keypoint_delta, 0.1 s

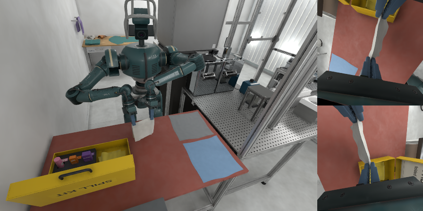R -130 637 657, 18 94 -29, 40 -34 -85, 5. L -23 634 710, 6 93 -35, -40 35 85, 3. Base. Camera 843, 2 60 80, 100 -4 0

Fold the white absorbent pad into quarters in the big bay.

R501499501498502502502498494 L500499500502498496498502504
